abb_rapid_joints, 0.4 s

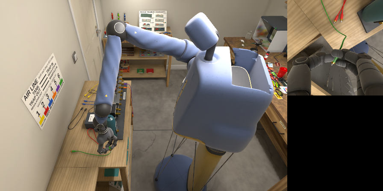R joints 116 -19 -125 99 -39 22 -39, 534 329 1020, -8 3 -100, -38 -93 0, 0, tips 0 -13 159, 15 -1 156, -15 12 162. Torso joints 838. Base. Camera 143 859 2076, 21 -70 -69, -96 -28 0
MoveAbsJ [116.4,-19.3,-124.9,98.8,-39.5,21.6,-38.6], vmax, fine, tool0;
g_MoveTo 0.0;
Set_thumb [0.0,-12.8,159.3];
Set_index [15.2,-1.5,155.8];
Set_middle [-15.2,11.9,162.0];
Set_torso [837.9];
Set_base [0.0,0.0,0.0];

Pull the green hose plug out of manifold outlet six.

MoveAbsJ [108.0,-20.1,-126.8,99.4,-44.3,15.2,-77.4], vmax, fine, tool0;
g_MoveTo 0.3;
Set_thumb [0.0,6.0,145.1];
Set_index [15.2,-7.1,151.0];
Set_middle [-15.2,-7.2,152.7];
Set_base [0.1,0.0,0.0];
